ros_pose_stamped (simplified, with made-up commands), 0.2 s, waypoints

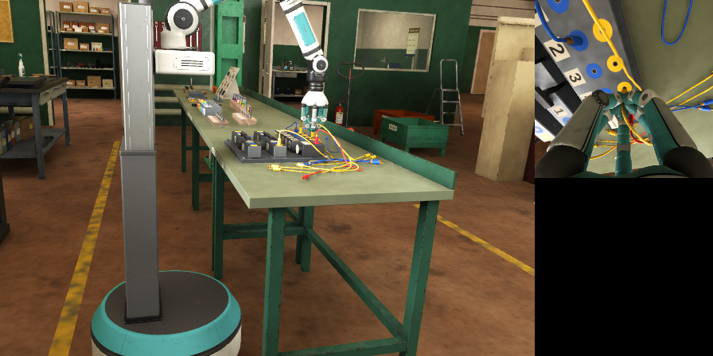R 588 5 974, 0 0 -100, 29 -96 0, 3, tips 0 -11 147, 10 -4 145, 6 6 145, -6 7 146, -9 -3 145. Base. Camera -78 -1717 1259, 26 93 -26, 97 -26 4
pose: {position: {x: 0.5880, y: 0.0052, z: 0.9743}, orientation: {x: -0.989, y: -0.147, z: 0.000, w: 0.001}}
gripper: {position: 0.0030}
thumb: {thumb_x: 0.0000, thumb_y: -0.0110, thumb_z: 0.1471}
index: {index_x: 0.0097, index_y: -0.0037, index_z: 0.1453}
middle: {middle_x: 0.0059, middle_y: 0.0064, middle_z: 0.1455}
ring: {ring_x: -0.0057, ring_y: 0.0066, ring_z: 0.1462}
little: {little_x: -0.0094, little_y: -0.0031, little_z: 0.1451}
base: {forward: 0.0000, left: 0.0000, turn_left: 0.000}

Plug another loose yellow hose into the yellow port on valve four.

pose: {position: {x: 0.5879, y: 0.0056, z: 0.9721}, orientation: {x: -0.989, y: -0.147, z: 0.001, w: 0.001}}
gripper: {position: 0.0000}
thumb: {thumb_x: 0.0000, thumb_y: -0.0082, thumb_z: 0.1457}
index: {index_x: 0.0066, index_y: -0.0022, index_z: 0.1436}
middle: {middle_x: 0.0023, middle_y: 0.0004, middle_z: 0.1418}
ring: {ring_x: -0.0037, ring_y: 0.0066, ring_z: 0.1468}
little: {little_x: -0.0072, little_y: -0.0023, little_z: 0.1440}
base: {forward: -0.0001, left: 0.0000, turn_left: 0.000}
